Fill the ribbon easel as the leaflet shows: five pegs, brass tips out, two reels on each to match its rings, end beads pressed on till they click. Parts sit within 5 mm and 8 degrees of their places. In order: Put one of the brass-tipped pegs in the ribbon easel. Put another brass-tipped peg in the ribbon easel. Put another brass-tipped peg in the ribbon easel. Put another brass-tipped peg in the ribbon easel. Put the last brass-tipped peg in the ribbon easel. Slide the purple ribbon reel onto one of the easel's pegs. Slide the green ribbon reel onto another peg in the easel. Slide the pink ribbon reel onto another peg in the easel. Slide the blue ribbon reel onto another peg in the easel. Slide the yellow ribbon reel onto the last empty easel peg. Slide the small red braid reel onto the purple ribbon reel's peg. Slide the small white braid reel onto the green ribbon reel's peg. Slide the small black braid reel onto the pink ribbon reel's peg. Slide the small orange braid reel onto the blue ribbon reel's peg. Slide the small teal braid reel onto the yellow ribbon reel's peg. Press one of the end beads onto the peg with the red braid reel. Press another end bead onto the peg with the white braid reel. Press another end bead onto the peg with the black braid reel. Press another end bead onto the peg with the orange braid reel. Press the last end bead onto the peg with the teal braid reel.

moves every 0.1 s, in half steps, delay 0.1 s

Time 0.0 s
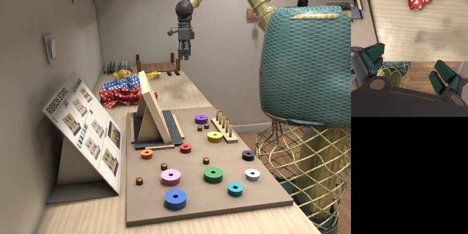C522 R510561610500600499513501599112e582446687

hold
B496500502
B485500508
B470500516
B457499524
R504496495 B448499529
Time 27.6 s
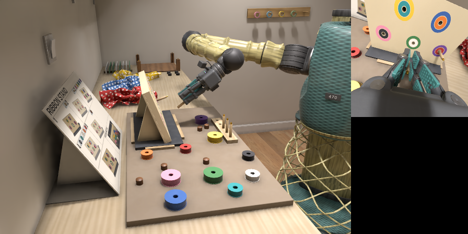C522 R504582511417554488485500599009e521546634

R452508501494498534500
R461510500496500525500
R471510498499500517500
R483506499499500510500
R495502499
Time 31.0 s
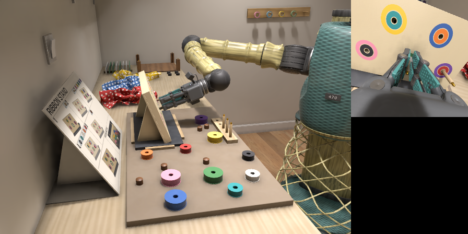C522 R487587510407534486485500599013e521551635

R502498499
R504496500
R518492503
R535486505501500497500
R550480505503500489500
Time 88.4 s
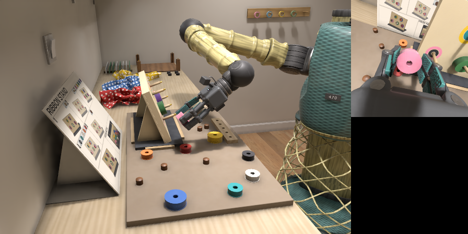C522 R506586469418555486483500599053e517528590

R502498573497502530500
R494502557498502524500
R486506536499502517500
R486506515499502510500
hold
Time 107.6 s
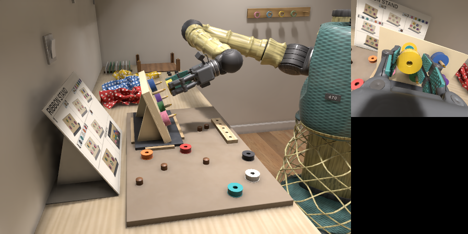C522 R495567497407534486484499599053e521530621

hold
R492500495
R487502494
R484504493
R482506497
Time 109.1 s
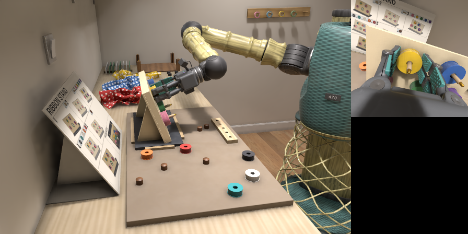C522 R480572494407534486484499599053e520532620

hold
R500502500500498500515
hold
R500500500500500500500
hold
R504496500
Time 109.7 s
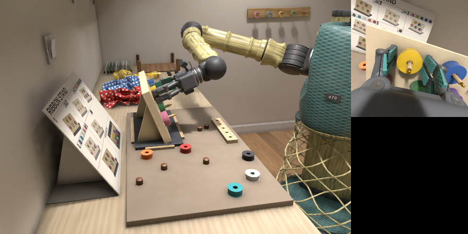C522 R480572494407534485484499599068e520533620

R520492502
R535488505499502498500
R548482502497508490500
R552482497493514481500
R552492486489520474500e495482456
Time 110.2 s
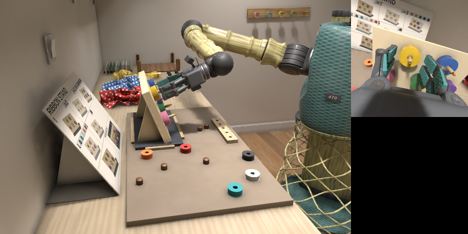C522 R488569495408538488488502599068e520531620

R545502478490524471500
R537512469490524471500
R532516465490522471500
R525520464489522469500
R519520465489522469500
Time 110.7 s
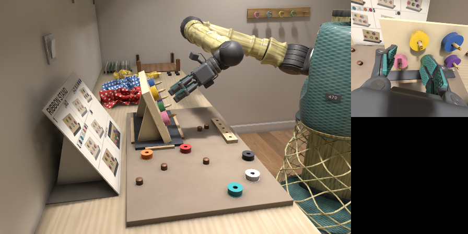C522 R499571488420560500510513599068e519526606

R516522465489522469500
R514522464490522471500e494510455
R511524463490522471500e493518460
R507526465487522470500
R506526466487524470500
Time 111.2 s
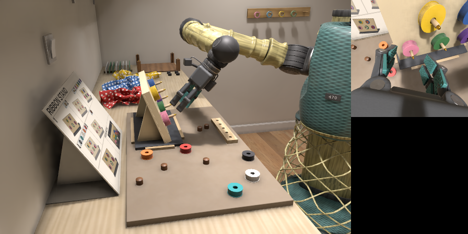C522 R502579478443582508537516592068e517528591

R508526467488522472500
R507528465490522471500
R506528466490522471500
R504532467487522470500
R504532467488522472500e493532481
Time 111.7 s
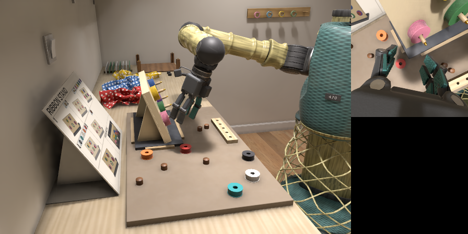C522 R504586468470595509560512579068e516532583

R504536467488522472500
R502540468488520472500
R501538474489520474500
R502536480490516478500
R502530487493512483500
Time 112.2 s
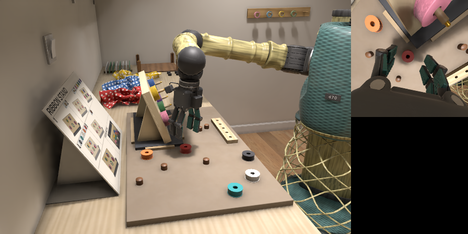C522 R504596461495600502575502566068e515540579

R501520495494508490500
R501508497e498512504
Re498510501
R500500500500500500500
hold
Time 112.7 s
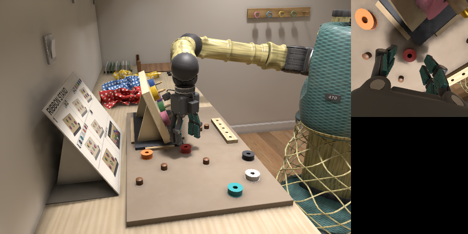C522 R504599460500600500578500563068e514543579

R501502502500500500487
R503514501
R502530499
R502536499
R503534501
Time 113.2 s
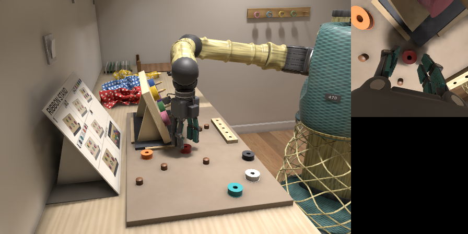C522 R504605460500600500578500563055e514545579

R503526501e498516504
R500518500
hold
hold
R503498501
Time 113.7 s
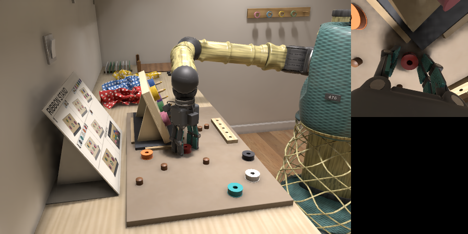C522 R504609460500600500578500563055e514547579

hold
R502500499500502500460
R502500499500502500460
R502498499500500500460
R500498500500500500463
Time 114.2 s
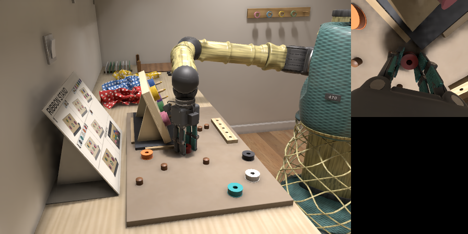C522 R505609460500600500578500563036e514547579

R500496500
R502486503502498503500
R505474509502494508500
R513464525505490513500
R519462544508486518500e502478534
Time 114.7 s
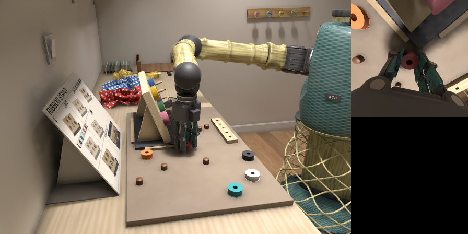C522 R506604463495600502575503566036e514543581

R523462558510480524500e501480546
R522468568511478526500
R518472570514478527500
R515476568515478529500
R514480566513478530500e505488548
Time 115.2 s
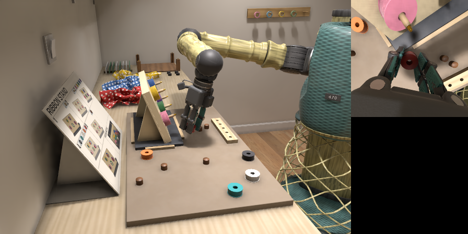C522 R511596480469595508559513580036e515537595

R511480566512480528500e504494551
R507482568512480528500e506494553
R504484565513478530500e507496554
R502484566513478530500e509498555
R499484566512478528500e511502561
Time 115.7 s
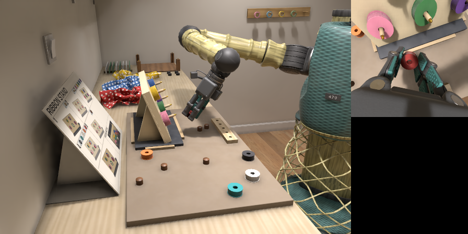C522 R512592497445583508539517590036e517536607

R497486565512478528500e512508563
R494488564513480530500e511516566
R492488565513480530500
R489488567513478530500
R481486567512478528500
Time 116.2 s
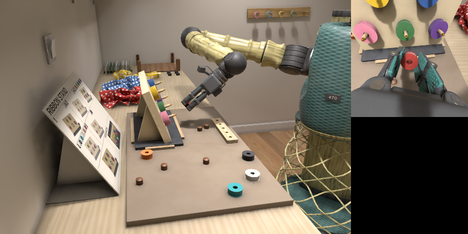C522 R510588516422563501513513598036e521541630

R477488567512480528500
R472490567510480529500
R468492568510478529500
R463492564511480526500
R462496553509484523500
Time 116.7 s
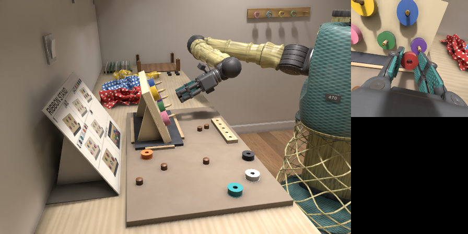C522 R503586533411544491493505600036e529552652

R466500532506488518500
R474502515504492511500
R487504505503496505500
R497502502
hold
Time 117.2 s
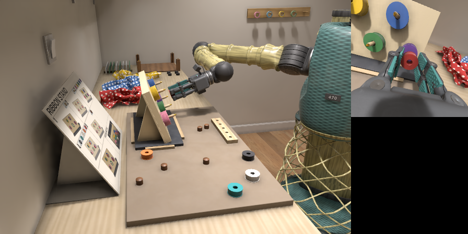C522 R496586539407534486484499599036e538564667

hold
hold
hold
R501498497
hold
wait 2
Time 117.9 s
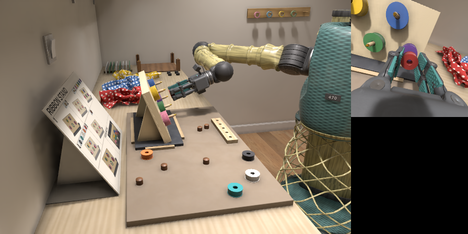C522 R496586539407534486484499599036e538563667

R495504496
R490510494
R485510495
R484506496
R481506495
R476508495
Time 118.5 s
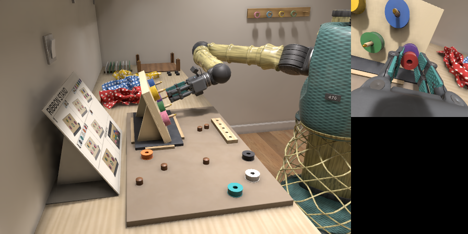C522 R493588538407534486484499599036e537563666

R476510495
R479508496
R486504496
R492502498
R497500499
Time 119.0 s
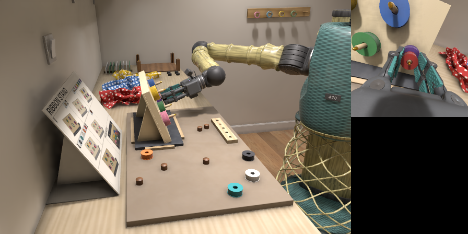C522 R487591537407534486484499599036e537562665

hold
hold
R499500498498500501519
hold
hold
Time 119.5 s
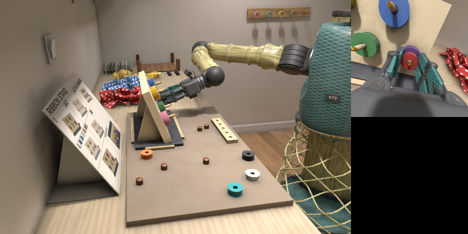C522 R486591537407534485484500599046e537562665

hold
R511494503
R528488504
R544486488502500496500
R554488461503500489500
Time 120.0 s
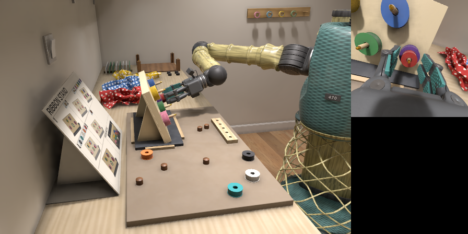C522 R491589537407535485484500599055e536562664

R559492435503500482500
R559494419505500476500e447432399
R557496408504500475500e448430384
R552502404505500474500e454432383
R551500405504500472500
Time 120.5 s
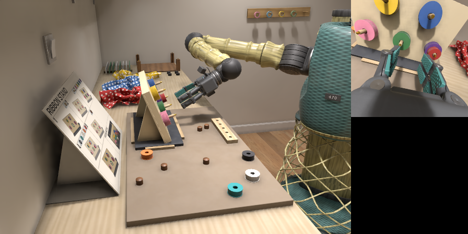C522 R505588518415551486484500599055e526548645

R549500406504500472500
R548500404505500469500
R547502403505500469500e484456391
R545504404505500469500e488468393
R545504404503500470500e491478398
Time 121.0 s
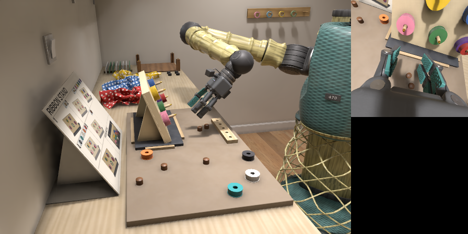C522 R519589490434575490485499599055e518531607

R545504404503500470500
R543504405505498469500
R542506403505498469500e502490406
R542506403503500470500e503500407
R541510404503500470500e505506406
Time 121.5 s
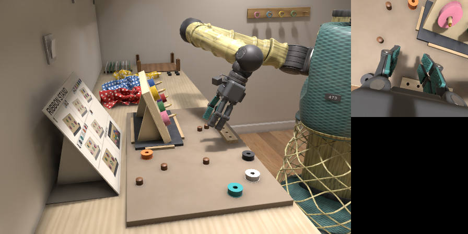C522 R530590466455589494484499599055e518527585

R541508404503500470500e509508409
R541510404502500471500e512512410
R541512404503500473500e514516410
R539514405504498475500e516524409
R541518404502498476500e520526409
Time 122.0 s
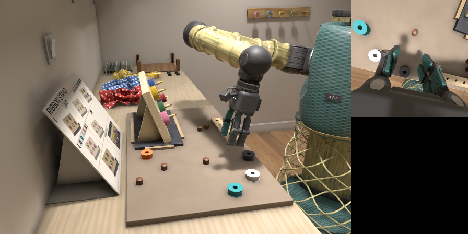C522 R543593437483599499484499599055e522531554

R536520411501500478500e521526418
R531522423500500481500e520528428
R524522442501500486500e517524446
R514522464499500491500e510520466
R506516483500500496500
